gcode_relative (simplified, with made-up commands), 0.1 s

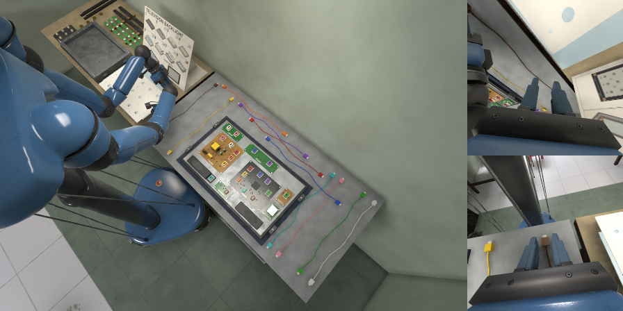R 286 126 45, -74 1 -67, 1 100 0, 28. L 495 217 107, 9 -41 -91, 77 61 -20, 28. Base. Camera 172 -675 1155, 24 31 -92, 70 -71 -6

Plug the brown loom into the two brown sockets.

T1 G91 G1 X-1.9 Y-0.2 Z-7.1
